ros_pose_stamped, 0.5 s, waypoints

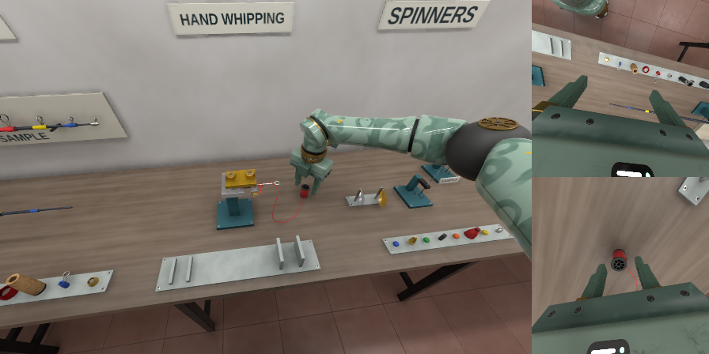R 585 -199 52, -1 0 -100, -76 -65 1, 50. L 374 431 283, 0 0 -100, 0 100 0, 110. Base. Head -8 45. Camera 176 -11 524, 70 -10 -71, -14 -99 0
right_pose: {position: {x: 0.5855, y: -0.1992, z: 0.0515}, orientation: {x: 0.909, y: -0.418, z: -0.003, w: 0.002}}
right_gripper: {position: 0.0501}
left_pose: {position: {x: 0.3738, y: 0.4307, z: 0.2831}, orientation: {x: 0.000, y: -1.000, z: 0.000, w: 0.000}}
left_gripper: {position: 0.1100}
base: {forward: 0.0000, left: 0.0000, turn_left: 0.000}
head: {pan: -0.141, tilt: 0.786}

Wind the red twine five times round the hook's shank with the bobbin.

right_pose: {position: {x: 0.5849, y: -0.1996, z: 0.0419}, orientation: {x: 0.540, y: -0.842, z: -0.003, w: 0.003}}
left_pose: {position: {x: 0.3738, y: 0.4304, z: 0.2831}, orientation: {x: 0.000, y: -1.000, z: 0.000, w: 0.000}}
base: {forward: 0.0001, left: 0.0001, turn_left: 0.000}
